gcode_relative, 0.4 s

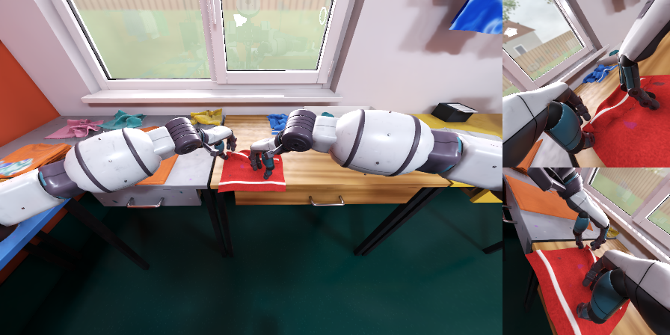R 738 -38 781, 1 2 -100, 82 57 2, 38, tips 22 29 153, 30 87 155, 5 87 155. L 845 99 791, 31 -15 -94, -84 43 -34, 28, tips 21 -34 153, 30 -82 154, 6 -82 154. Base. Head 0 42. Camera 265 0 1221, 74 0 -67, 0 -100 0

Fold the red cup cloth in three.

T1 G91 G1 X0.0 Y0.0 Z0.0 A0.0 B0.0 C0.0 S38.2
T2 G91 G1 X3.0 Y-1.4 Z-3.8 A3.5 B7.4 C0.2 S27.9
